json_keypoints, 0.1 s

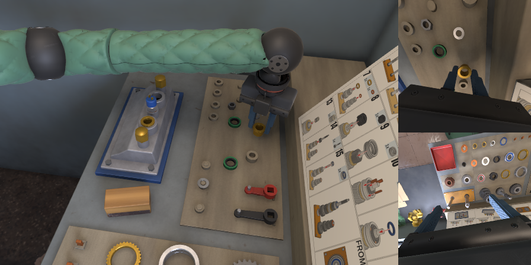R 634 -105 400, 0 0 -100, 0 100 0, 110. L 839 620 51, 0 -1 -100, 92 -40 0, 31. Base. Camera 710 112 601, -2 65 -76, 100 6 2
{"right": {"points": [633.9, -105.1, 519.7, 633.6, -170.4, 399.9, 633.7, -40.4, 399.6]}, "left": {"points": [839.0, 620.2, 171.3, 861.7, 609.5, 51.2, 815.4, 629.8, 51.3]}, "base": [0.0, 0.0, 0.000]}

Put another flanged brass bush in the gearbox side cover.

{"right": {"points": [633.4, -104.9, 519.9, 633.2, -170.2, 400.1, 633.3, -40.2, 399.8]}, "left": {"points": [797.7, 629.8, 193.2, 806.6, 626.4, 73.2, 787.4, 631.9, 73.3]}, "base": [0.0, 0.0, 0.001]}
